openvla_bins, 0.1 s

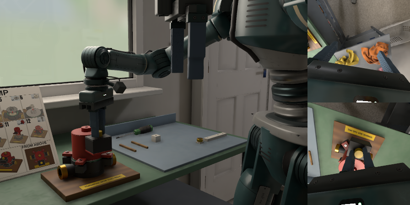R -159 83 867, 0 98 17, -35 16 -92, 23. L 48 -53 464, 0 99 17, 13 17 -98, 110. Base. Camera 393, 0 -99 -17

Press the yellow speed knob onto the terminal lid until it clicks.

128 130 129 128 128 128 33 128 128 128 128 128 128 255 128 128 128
